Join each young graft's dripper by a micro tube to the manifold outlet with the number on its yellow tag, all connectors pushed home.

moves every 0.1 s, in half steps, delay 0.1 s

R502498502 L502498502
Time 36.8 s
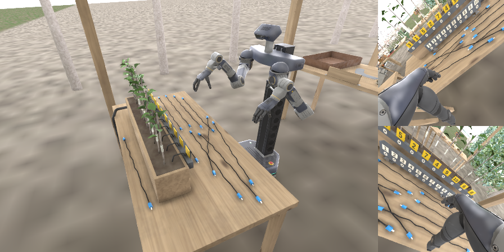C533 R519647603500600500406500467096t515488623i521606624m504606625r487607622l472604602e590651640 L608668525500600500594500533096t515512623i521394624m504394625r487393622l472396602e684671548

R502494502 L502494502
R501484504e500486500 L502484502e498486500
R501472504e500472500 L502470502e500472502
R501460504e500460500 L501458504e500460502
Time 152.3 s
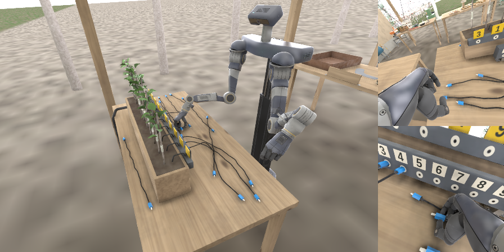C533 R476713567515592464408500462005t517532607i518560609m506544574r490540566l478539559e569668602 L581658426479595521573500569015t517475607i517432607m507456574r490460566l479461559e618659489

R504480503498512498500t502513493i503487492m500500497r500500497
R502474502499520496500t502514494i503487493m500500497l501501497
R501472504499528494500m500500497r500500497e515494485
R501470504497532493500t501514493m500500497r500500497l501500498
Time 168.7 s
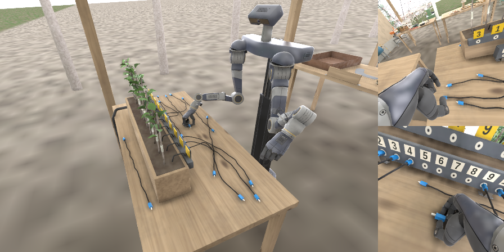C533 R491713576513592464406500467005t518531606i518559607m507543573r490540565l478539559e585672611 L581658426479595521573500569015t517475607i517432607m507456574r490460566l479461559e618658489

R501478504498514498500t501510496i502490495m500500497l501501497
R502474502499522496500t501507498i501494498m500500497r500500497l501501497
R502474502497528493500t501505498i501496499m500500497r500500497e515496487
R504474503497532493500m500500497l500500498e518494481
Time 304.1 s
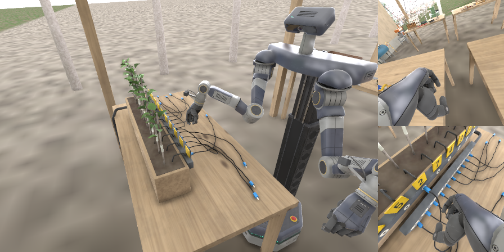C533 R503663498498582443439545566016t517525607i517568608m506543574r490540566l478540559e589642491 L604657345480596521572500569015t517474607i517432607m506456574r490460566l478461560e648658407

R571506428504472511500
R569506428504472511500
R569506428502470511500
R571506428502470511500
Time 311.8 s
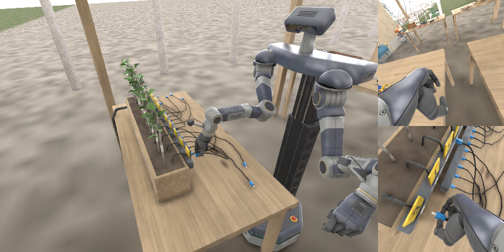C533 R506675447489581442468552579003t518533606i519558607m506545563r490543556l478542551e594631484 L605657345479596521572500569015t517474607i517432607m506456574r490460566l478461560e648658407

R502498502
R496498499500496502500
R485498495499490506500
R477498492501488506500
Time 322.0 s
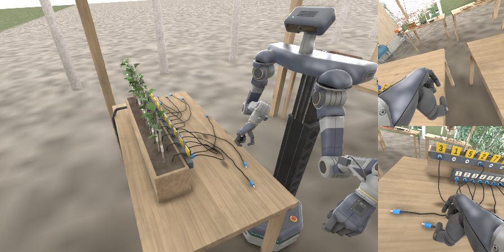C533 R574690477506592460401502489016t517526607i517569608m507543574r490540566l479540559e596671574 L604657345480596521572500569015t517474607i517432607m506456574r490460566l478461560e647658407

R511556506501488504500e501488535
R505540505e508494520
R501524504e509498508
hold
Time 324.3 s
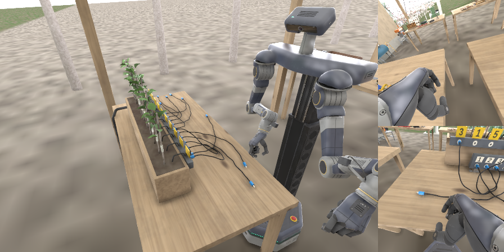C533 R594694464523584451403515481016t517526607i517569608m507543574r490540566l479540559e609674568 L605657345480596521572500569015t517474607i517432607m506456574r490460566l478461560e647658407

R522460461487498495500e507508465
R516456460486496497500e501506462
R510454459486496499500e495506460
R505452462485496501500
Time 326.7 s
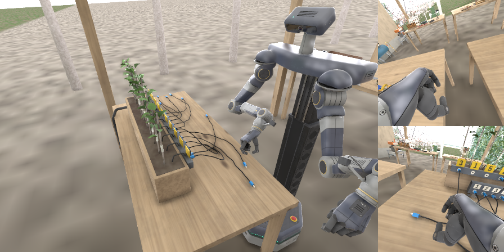C533 R575689464503588453404490475016t517526607i517569608m507543574r490540566l479540559e574666567 L604657345479596521572500569015t517474607i517432607m506456574r490460566l478461560e648658407

R500534543509508494500e501492527
R502530541509508494500e501492525
R503528537507506493500e502494523
R502524533507506495500e500496518
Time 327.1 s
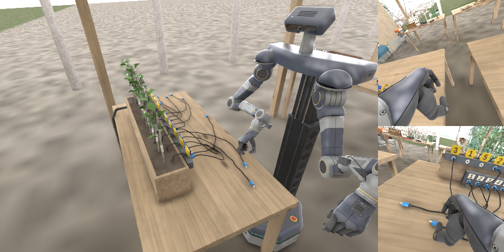C533 R575696473505591459402497480016t517526607i517569608m507543574r490540566l479540559e574664573 L605657345479596521572500569015t517474607i517432607m506456574r490460566l478461560e648658407

R501518527505506495500e501496515
R502512521505504497500e502496511
R504508513502502498500e501498506
R502504509e502500502
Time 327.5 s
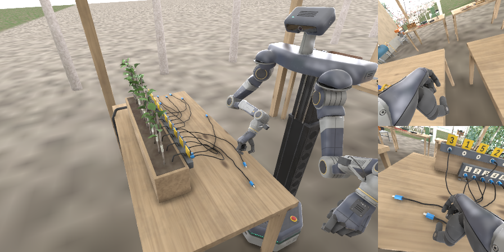C533 R575700477506592461401499483016t517526607i517569608m507543574r490540566l479540559e574663575 L604657345480596521572500569015t517474607i517432607m506456574r490460566l478461560e648658407

R501500504
hold
hold
hold
R496518481
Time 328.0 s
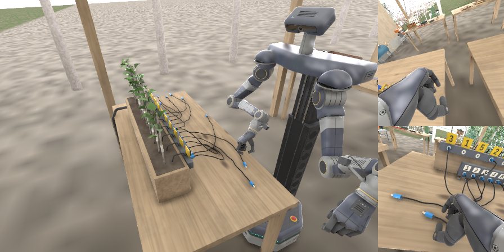C533 R575700477506592461401500484016t517526607i517569608m507543574r490540566l479540559e574663576 L604657345480596521572500569015t517474607i517432607m506456574r490460566l478461560e647658407

R489536461500502498500
R490542459
R492538468500502500500
R493534482
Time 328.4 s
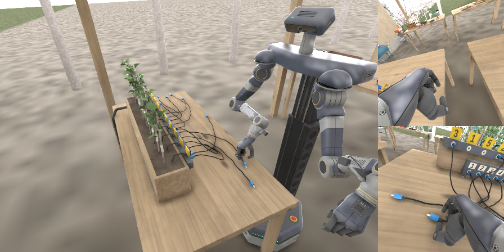C533 R573707470507592462401501485016t517526607i517569608m507543574r490540566l479540559e580668570 L604657345480596521572500569015t517474607i517432607m506456574r490460566l478461560e647658407

R497528493
R500522500
R502518502
R501510504
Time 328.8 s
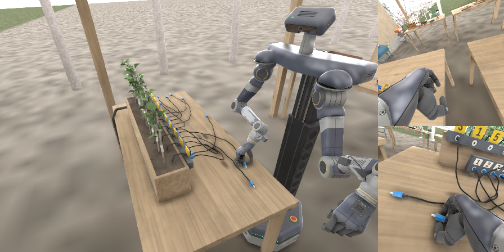C533 R573713468506592461401500485015t517526606i517569607m507543574r490540566l479540559e580668569 L604657345480596521572500569015t517474607i517432607m506456574r490460566l478461560e647658407

hold
R500506502
Ri500500501
Rt499499501
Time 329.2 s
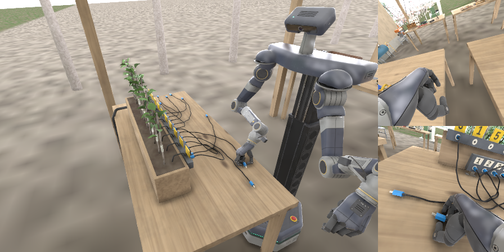C533 R573713468506592461401500485015t518526606i517569607m507543574r490540566l479540559e580668569 L605657345479596521572500569015t517474607i517432607m506456574r490460566l478461560e647658407

Rm499501500e487496495
Re463486489
Re444476483
Ri499500501e439472476
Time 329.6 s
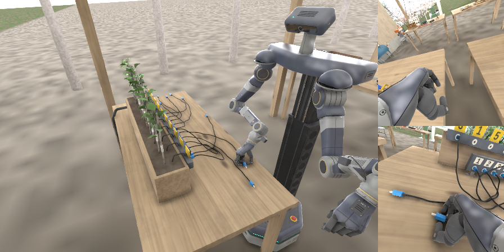C533 R573713468506592461401500485016t518525606i517568607m506544574r490540566l479540559e573666567 L605657345479596521572500569015t517474607i517432607m506456574r490460566l478461560e647658407

Rm501500500e438470472
Rt498499501e439466468
Re442462464
Re445458459
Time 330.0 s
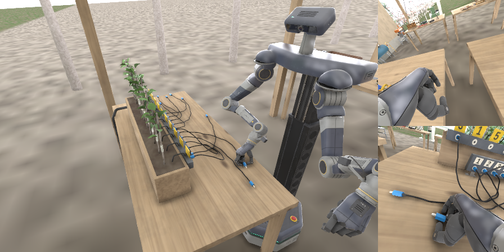C533 R572713468506592461401500485016t517525606i517568607m507544574r490540566l479540559e560658561 L605657345479596521572500569015t517474607i517432607m506456574r490460566l478461560e647658407

Ri499501501e448456455
Rt499502501i500498501e454456454
R502504502t500505501i500495501e470470466
R502502502
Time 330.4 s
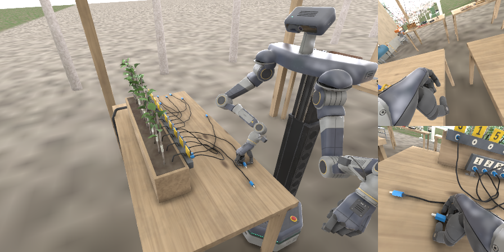C533 R572713468506592461401500485014t517526606i517566608m507544574r490540566l479540559e551650552 L605657345479596521572500569015t517474607i517432607m506456574r490460566l478461560e648658407

Ri500495500
Rt500503500i501495500
Ri501495500
Rt500502500i501495500
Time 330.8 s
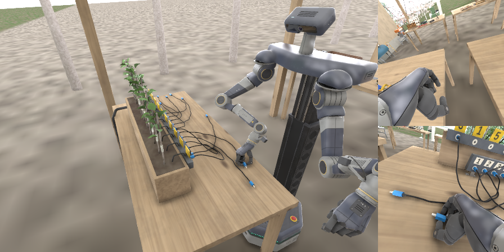C533 R573713468506592461401501485007t518530607i518560608m507544574r490540566l479540559e551649552 L605657345479596521572500569015t517474607i517432607m506456574r490460566l478461560e648658407

Ri500499500
R501502504t500503498i501496498m500500499l500500499
R501494504500502500500t500508496i501492495m500500497r500500497l500500498
R501482504500504498500t501512494i502488493l501500497
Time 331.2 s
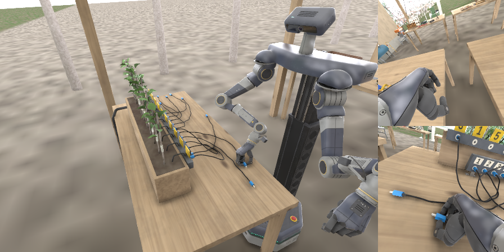C533 R573713468506592462401501486005t518532606i519559607m507544573r490540565l479540559e551650552 L604657345480596521572500569015t517474607i517432607m506456574r490460566l478461560e648658407

R500462502499510496500t501510496i502489495m500500497
R497446504495518493500t500505498i501494499m500500497r500500497l501501498e504502503
R491436506494526489500i501495498m500500497l500500498e505504507
R480430510494532487500m500500497r500500497l500500498e506506509
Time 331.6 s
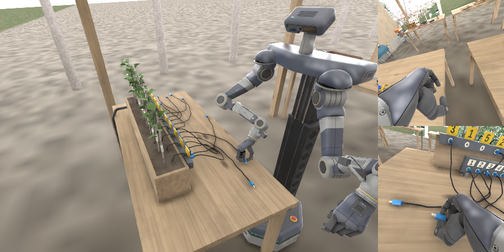C533 R571700468506590458400507502003t518533607i519558608m507544569r490540561l479540555e551650553 L605657345479596521572500569015t517474607i517432607m506456574r490460566l478461560e648658407

R467428514494534487500m500500497r500500497l500500498e504504513
R456426518494534487500i501494497m500500497l500501498e501500516
R445426520495532485500t501506496i501492496m500500497r500501497l500501498e499496518
R439428523495532485500t500504497i500494497m500500497l500501498e497494518
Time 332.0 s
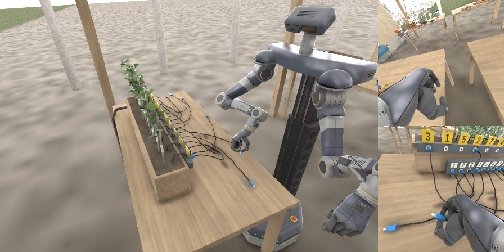C533 R560684472505588453405519526003t518533606i519558607m507544565r491541558l479541553e552650557 L604657345480596521572500569015t517474607i517432607m506456574r490460566l478461560e648658407

R432438524492534486500l500501498e497494516
R428448525492534486500m500501498r499501499e497494516
R421462528494534487500i501494497e497494518
R417476529494534487500e498494520
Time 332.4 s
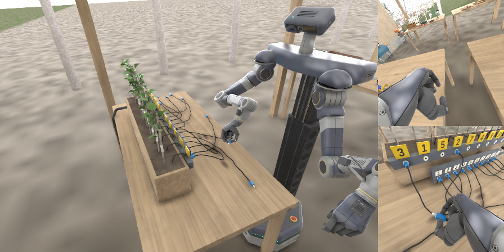C533 R546674476502586448416529546003t518533606i518558607m507545563r490541557l478542551e551649561 L604657345479596521572500569015t517474607i517432607m506456574r490460566l478461560e648658407

R410488531495534485500r500502499e502496521
R408498533494534487500e502498519
R406502533494534487500e499496514
R406502533492534486500e494492509
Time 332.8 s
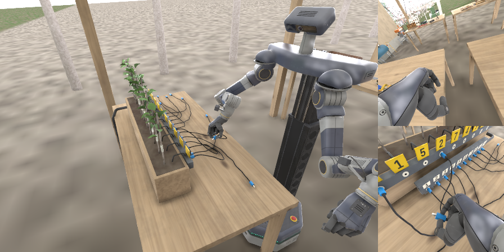C533 R525673482498583445434540564003t518533606i518558607m507545562r490543556l478542551e551648565 L604657345480596521572500569015t517474607i517432607m506456574r490460566l478461560e648658407

R406502533492534486500e491488504
R408502531494534487500e489486496
R412502526494530489500e484482489
R417504520496526489500e481480484
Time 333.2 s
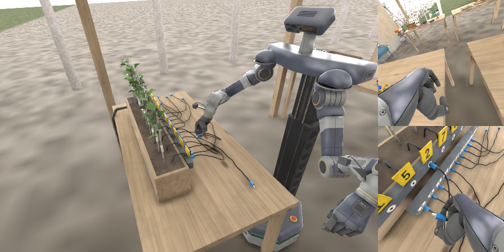C533 R504674488492581442457549575003t518533606i518558607m507545562r490543556l478542551e549645565 L604657345480596521572500569015t517474607i517432607m506456574r490460566l478461560e648658407

R427504510497520493500t500505497i501492496e479478480
R438506502497514495500t500504498i501493497
R456504498t500506497i502492496
R474502495500502500500t500507496i502491495
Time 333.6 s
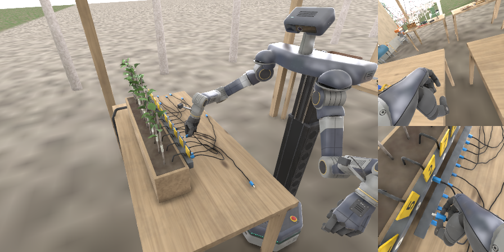C533 R490675489490581442467553578003t518533606i518558607m507545562r490543556l478542551e545641560 L604657345480596521572500569015t517474607i517432607m506456574r490460566l478461560e648658407

R488502498
R498500500t500504497i500494497
hold
hold
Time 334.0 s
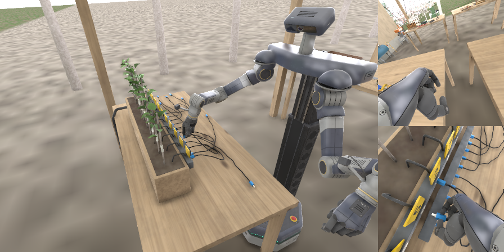C533 R488676488490581442468552579003t517533606i518558607m507545562r490543556l478542551e544640559 L605657345479596521572500569015t517474607i517432607m506456574r490460566l478461560e648658407

hold
R496498501499508494500
R488498498498514489500
R487496495498516487500
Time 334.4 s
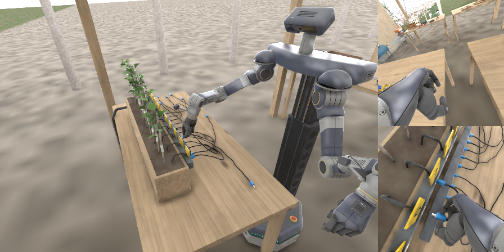C533 R486675488490581442476555580003t517533606i518558607m507545562r490543556l478542551e543639557 L604657345480596521572500569015t517474607i517432607m506456574r490460566l478461560e648658407

R487498495498516487500
R485498495498510491500
R485498495
R487498495
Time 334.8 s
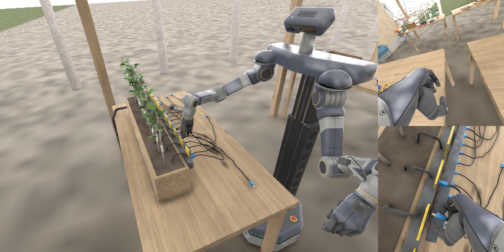C533 R483675486491581442484556581003t517533606i518558607m507545562r490543556l478542551e541636552 L604657345480596521572500569015t517474607i517432607m506456574r490460566l478461560e648658407

R488498498
R490498498
R491498496i501493497
Rt502505497i502491496
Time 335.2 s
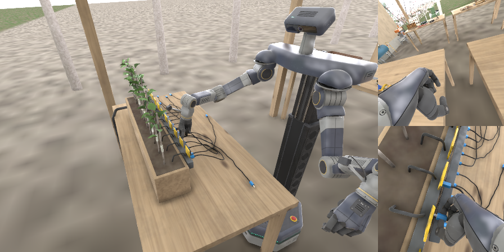C533 R481675485491581442483556581003t516534606i518558607m507545562r490543556l478542551e541635550 L605657345479596521572500569015t517474607i517432607m506456574r490460566l478461560e648658407

Rt502506497i502490495
Rt502508496i502489494
Rt503509496i502488494
Rt503510495i503487493
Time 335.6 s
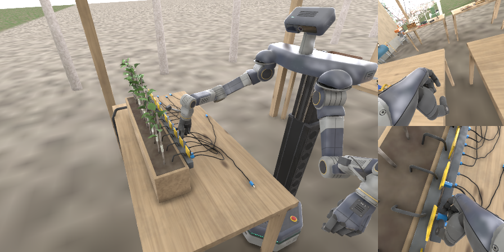C533 R481675485491581442484556581003t516534606i518558607m507545562r490543556l478542551e541634550 L605657345479596521572500569015t517474607i517432607m506456574r490460566l478461560e648658407

R496498501t504519489i504480487m500500501r500500501
Rt506528480i507473477
R494498499t507530478i508472475
R491496496t507531477i507471474
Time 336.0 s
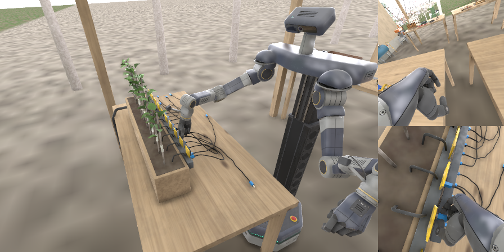C533 R481675485491581442484556581001t515535605i519557607m507545563r490543557l478542551e541634549 L605657345479596521572500569015t517474607i517432607m506456574r490460566l478461560e648658407

R489494496i508470475r500500499
R485494495t508529478m500500499
Ri508468474
R491496496500500502500
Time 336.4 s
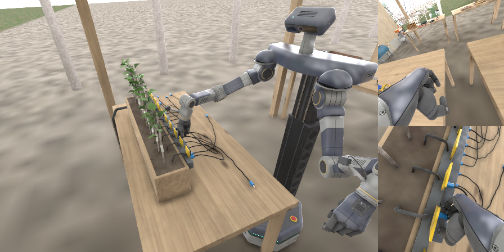C533 R480675484491581442484556581000t513538605i518559607m507545563r490543556l478542551e540633548 L605657345479596521572500569015t517474607i517432607m506456574r490460566l478461560e647658407

hold
hold
R494498501t507520487i506475484
R500500502t502506497i501491497
Rt500499500i500500501
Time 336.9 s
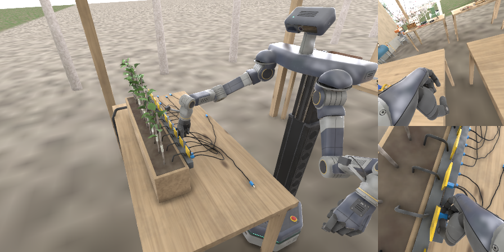C533 R480675484490581442484556581000t514537605i518559607m507545562r490543556l478542551e540634548 L605657345479596521572500569015t517474607i517432607m506456574r490460566l478461560e647658407

R500498500t500499500i500502500
R507498503500498502500t500498499i500503499e498498510
R517498509500496502500t501496500i500504499m500500501r500500501
R522498514500494502500t502493502i499504499m500499505r500500503l500499501
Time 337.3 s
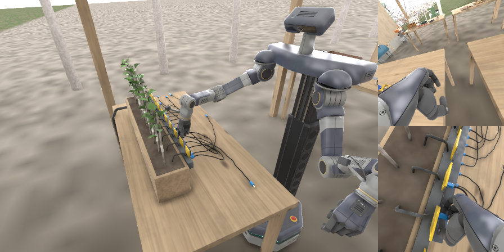C533 R481675484490581442483556581004t513535605i518562607m507545562r490543556l478542551e540634551 L604657345480596521572500569015t517474607i517432607m506456574r490460566l478461560e648658407

R523498517501494504500t503494501i499504500m500499506r500499504l500498505
R522500514t503497501i500501501m500500506r500498507l500498504
R520500512500496502500m499500506r500499504l501498504
Rm499500505r499500503l501498503
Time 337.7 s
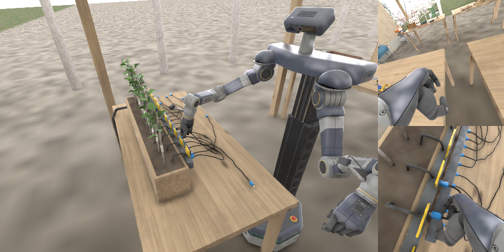C533 R486675487490581442478555580012t516529606i518566608m507544570r490541563l478539555e542638555 L605657345479596521572500569015t517474607i517432607m506456574r490460566l478461560e648658407

Rt501500500i500499500m500499504r500500502l501499503
Rr500500502
R502498502
Rt500504500i500496500m500500501r500499502l500501502
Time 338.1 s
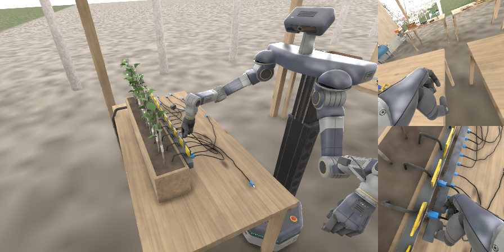C533 R486675487490581442478555580011t517529606i518565608m507543574r490541565l479538558e543638556 L604657345480596521572500569015t517474607i517432607m506456574r490460566l478461560e648658407

Rt500505500i500495500
Ri500495500
Ri501495500
Ri500496500
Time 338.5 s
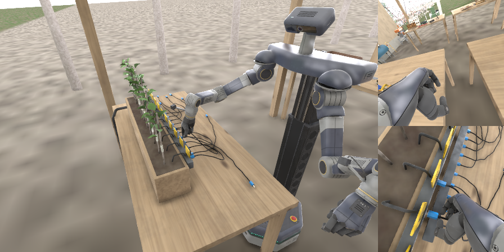C533 R486675487490581442478555580003t517534606i518559608m506543574r490540566l479539560e543638556 L604657345480596521572500569015t517474607i517432607m506456574r490460566l478461560e648658407

Rt500501500
Rt500502500i500498500
Rt500503500
Rt501504498i501494497m500500499r500500499l500500499
Rt500502500i500500499m499500500r499500500
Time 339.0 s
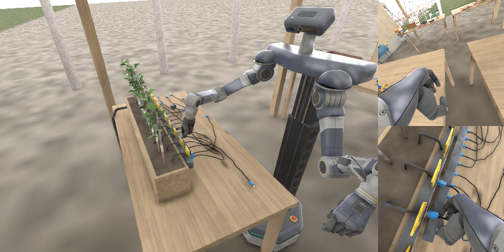C533 R486675487490581442478555580000t517536606i518557608m506543574r490540566l479539560e543638556 L604657345480596521572500569015t517474607i517432607m506456574r490460566l478461560e648658407

Rt501503498i501495497m500500499r500500499
R500500500t501507496i502492496m500500497r500500497l501500497
R496498499t501508496i502491496
R490496498m500500497r500500497
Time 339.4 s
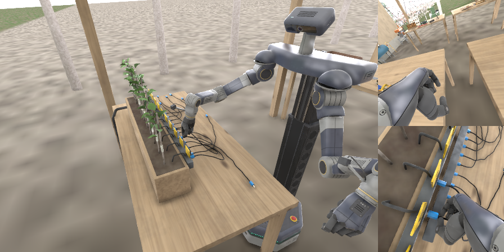C533 R486675487491581442478555580000t517537606i520554607m506543571r490540563l479539557e542638555 L605657345479596521572500569015t517474607i517432607m506456574r490460566l478461560e648658407

R487494495t501506497i500494497m500500497r500500497l501500498
R485492495t502504498i500495497m500500497l501500498
R483490495t502503499i499496498m500500497r500500497l500500498
R477490493t502502499m500500497r500500497l500500498
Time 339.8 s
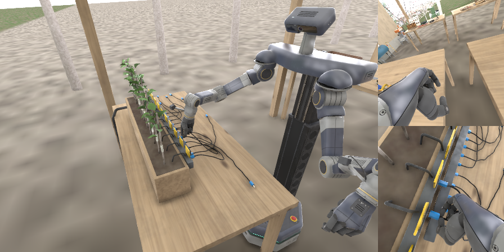C533 R485674487491581442478555580000t516537606i519555608m506543568r490540561l479539555e542636554 L605657345479596521572500569015t517474607i517432607m506456574r490460566l478461560e647658407

R473490491t501501499i500497499m500501498r500501498l500501499
R472494488m500501500r500502500
R472496488t502500500m500500502l500501501
Rt501499501i501496499m500500503r499500502l500500502
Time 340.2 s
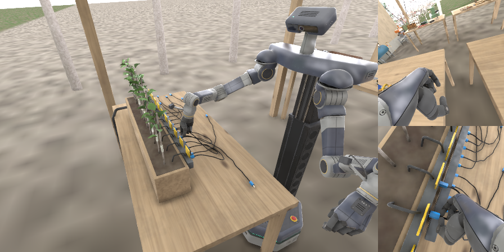C533 R483674486491581442478555581000t516539605i518557609m506544566r490541559l479540554e541635552 L605657345479596521572501569015t517474607i517432607m506456574r490460566l478461560e647658407

R479496492t502500501i501495499
Rt501501500i501494498m500500501
Rm500500499
Rt502499500i501495498r500501499l500500499
Rm499500500
R479496492t502499501m500500501r501500500l501500500
R490498498t501496501i500499499m500500502r500500502l501500501
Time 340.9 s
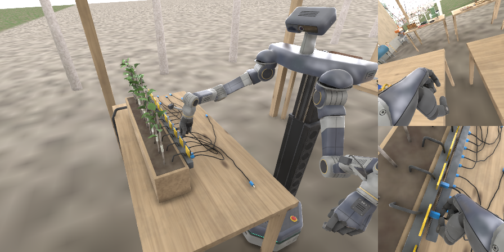C533 R483674486491581442479555581000t516539605i518557609m506544568r490541560l478540555e541635552 L605657345479596521572501569015t517474607i517432607m506456574r490460566l478461560e647658407

R501496504t501491502i499506499m500500502l501499503
R508486514500498502500t501487502i499511499m500500502r500500502l500498503
R514472523502496502500t501488503m500500502r500500502l500499503
R528460532501488504500t500494500m500500502r500500502e501496535
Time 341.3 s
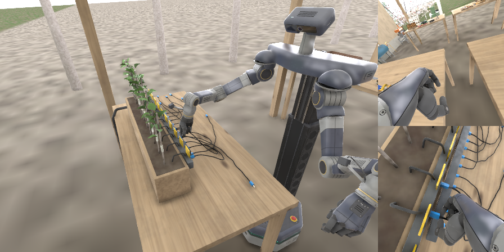C533 R484672487490581442477555580010t517529606i518565608m506544570r490541563l479539558e541636556 L604657344480596521572500569015t517474607i517432607m506456574r490460566l478461560e647658407

R543458531501480506500m500500504r500500502e506500544
R555466523502474511500m500500503l500500501
R560476508504472511500r500499501
R563488488504470511500r500499501
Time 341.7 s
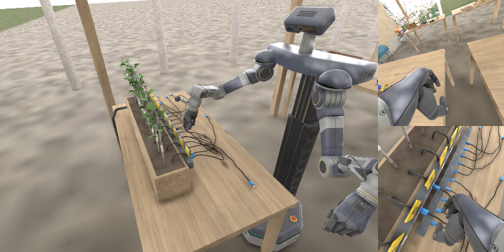C533 R494664493494581442461552576016t517525606i517568608m506544574r490541565l478539559e544638564 L605657345479596521572500569015t517474607i517432607m506456574r490460566l478461560e648658407

R568494475504468513500
R570500463502466513500r500500501e507512503
R574504455502466513500e503508494
R574508453504468513500e503508486
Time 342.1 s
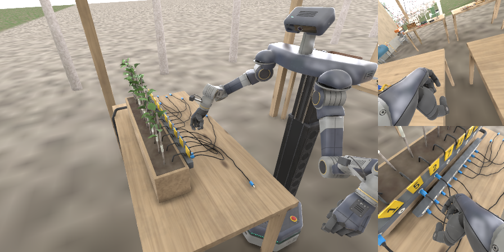C533 R509663486500582443439545565016t517525606i517568608m506544574r490540566l478539560e546641565 L604657345480596521572500569015t517474607i517432607m506456574r490460566l478461560e648658407

R572508453504468513500e501508482
R573506451502468513500e500506480
R573506451502468513500e499504475
R572508453502468513500e497500473
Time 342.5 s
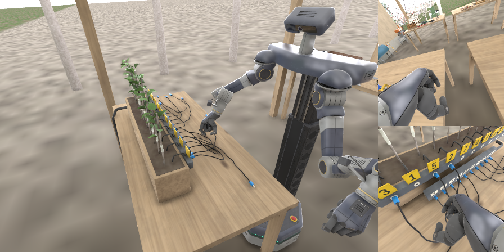C533 R527665474506584446419535546016t517525606i517568608m506544574r490540566l478539560e546642561 L604657345480596521572500569015t517474607i517432607m506456574r490460566l478461560e648658407

R574508453502466513500e496498469
R575506451502466513500e495498462
R573506451504468513500e494496458
R572506453504468513500e495492454
